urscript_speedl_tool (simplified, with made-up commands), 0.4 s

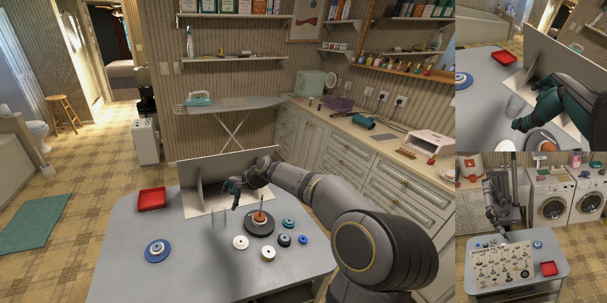R 2 498 514, -32 93 -15, -42 0 91, 48, tips 13 -2 103, 12 80 104, 5 36 62. Base. Camera 1537, 0 51 86, 100 0 0

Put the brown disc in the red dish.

speedl(in_tool([-0.173, -0.017, -0.101, -0.11, -0.02, 0.31]), a=5)
rq_move(103)
set_thumb([0.000, 0.000, 0.000])
set_index([0.000, 0.000, 0.000])
set_middle([0.000, 0.000, 0.000])
set_base([0.000, 0.000, 0.000])
